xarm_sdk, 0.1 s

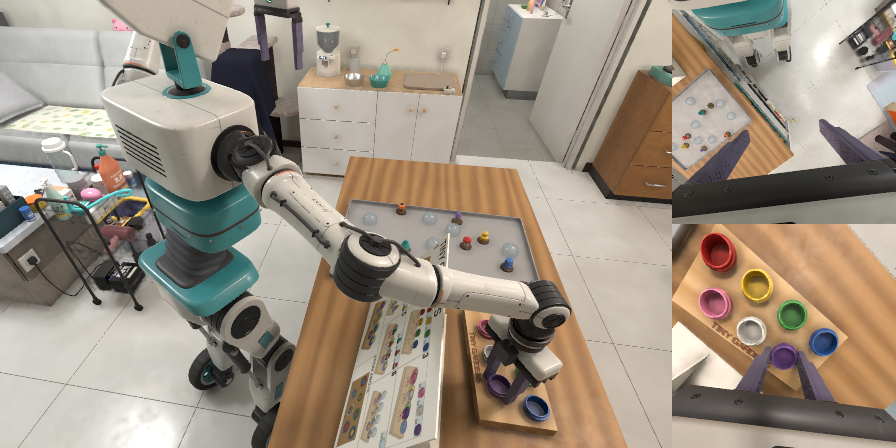R 164 -771 41, 0 0 -100, -47 -88 0, 47. L 431 89 468, 0 0 -100, 0 100 0, 128. Base. Camera -345 -760 781, 60 50 -63, 64 -77 0
right.set_servo_cartesian([163.7, -770.9, 40.7, 179.9, 0.3, -28.0])
right.set_gripper_position(314)
left.set_servo_cartesian([431.3, 89.1, 467.8, -180.0, 0.0, -180.0])
left.set_gripper_position(850)
base.move(0.0, 0.0, 0.0)

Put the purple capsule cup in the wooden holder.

right.set_servo_cartesian([163.6, -770.9, 40.7, 180.0, 0.3, -28.0])
right.set_gripper_position(407)
left.set_servo_cartesian([431.5, 88.7, 467.8, -180.0, 0.0, -180.0])
base.move(0.0, -0.1, 0.0)
